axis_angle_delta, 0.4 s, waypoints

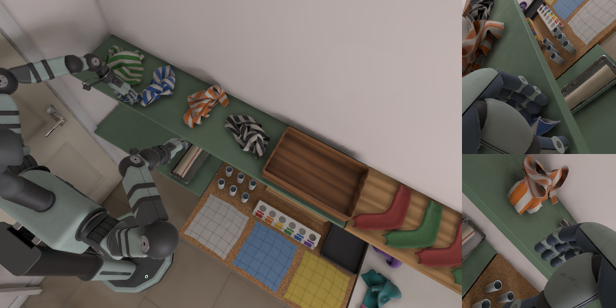R 432 -195 511, 9 1 -100, 100 -1 9, 63, tips 13 1 104, 18 77 105, 4 77 105, -11 78 102. L 542 164 442, 1 0 -100, -21 98 0, 39, tips 12 -13 104, 17 -65 105, 4 -65 105, -10 -65 102. Base. Camera 154 -558 1431, 39 18 -91, 53 -85 6

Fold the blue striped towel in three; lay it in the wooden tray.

right position: 0.1 0.0 0.0; gripper: 6.3; thumb: 0.0 0.0 0.0; index: 0.0 0.0 0.0; middle: 0.0 0.0 0.0; ring: 0.0 0.0 0.0
left position: 0.0 0.0 0.0; rotation: 0.43 0.90 0.05 0.5; gripper: 3.9; thumb: 0.0 0.0 0.0; index: 0.0 0.0 0.0; middle: 0.0 0.0 0.0; ring: 0.0 -0.1 0.0
base: 0.0 0.0 0.0
